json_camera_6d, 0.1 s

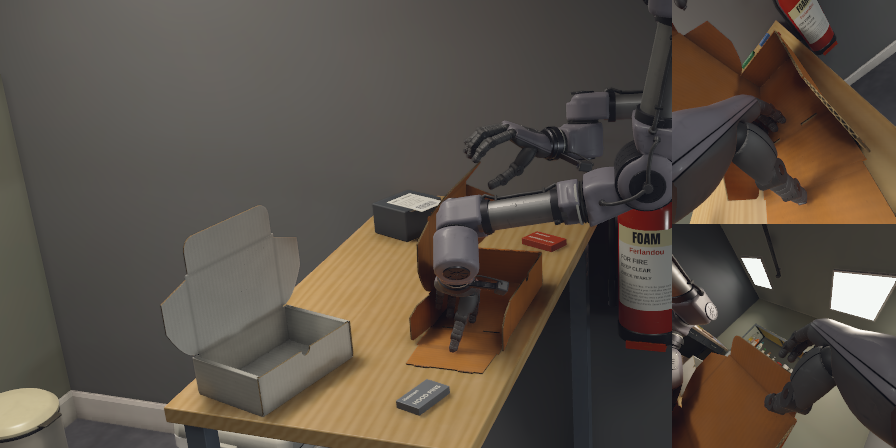R 280 -104 1863, -78 63 -2, -53 -67 -51, 58, tips 15 9 124, 24 81 125, 5 84 125, -14 84 122, -36 85 109. L 224 190 1772, -7 91 41, -29 38 -88, 95, tips 12 9 123, 26 -103 124, 5 -99 125, -16 -100 122, -38 -96 106. Base. Camera 1665, -11 -94 -34
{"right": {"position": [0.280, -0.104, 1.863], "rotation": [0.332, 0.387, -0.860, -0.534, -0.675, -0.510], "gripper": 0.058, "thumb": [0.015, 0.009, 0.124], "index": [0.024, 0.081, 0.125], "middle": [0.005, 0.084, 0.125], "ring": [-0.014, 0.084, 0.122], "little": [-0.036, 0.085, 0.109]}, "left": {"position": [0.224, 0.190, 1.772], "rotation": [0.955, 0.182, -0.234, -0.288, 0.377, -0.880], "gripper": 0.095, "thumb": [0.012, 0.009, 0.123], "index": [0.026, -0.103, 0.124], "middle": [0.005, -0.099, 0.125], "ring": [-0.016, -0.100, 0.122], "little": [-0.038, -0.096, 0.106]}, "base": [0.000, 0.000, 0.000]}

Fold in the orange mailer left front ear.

{"right": {"position": [0.306, -0.108, 1.864], "rotation": [0.358, 0.353, -0.864, -0.568, -0.652, -0.502], "gripper": 0.060, "thumb": [0.015, 0.010, 0.124], "index": [0.024, 0.084, 0.126], "middle": [0.005, 0.084, 0.125], "ring": [-0.014, 0.084, 0.122], "little": [-0.036, 0.085, 0.109]}, "left": {"position": [0.232, 0.204, 1.775], "rotation": [0.955, 0.179, -0.237, -0.288, 0.368, -0.884], "gripper": 0.080, "thumb": [0.015, 0.005, 0.125], "index": [0.025, -0.098, 0.125], "middle": [0.005, -0.098, 0.125], "ring": [-0.016, -0.100, 0.122], "little": [-0.038, -0.097, 0.105]}, "base": [0.000, 0.000, 0.000]}
